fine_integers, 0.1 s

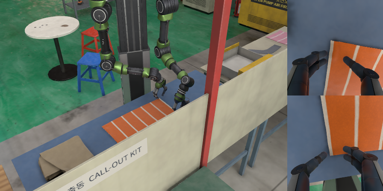R 165 144 55, 2 -6 -100, 38 -92 6, 40, tips 0 -29 145, 12 28 147, -12 28 147. L 374 235 56, 1 -2 -100, 46 -89 2, 40, tips 0 29 145, 12 -28 147, -12 -28 147. Base. Camera 1857 -292 1367, -79 14 -60, 21 98 -4
16493,14409,5545,30195,5997,177,4024,0,-2919,14547,1152,2785,14667,-1152,2844,14665,37400,23493,5578,30351,7413,33,4004,0,2891,14541,1151,-2830,14685,-1152,-2816,14652,0,0,0

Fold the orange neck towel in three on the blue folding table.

16542,14180,2967,30235,5997,220,4018,0,-2913,14551,1152,2838,14691,-1151,2831,14596,37404,23402,3031,30358,7417,88,3990,0,2880,14543,1152,-2853,14707,-1152,-2870,14718,6,10,0
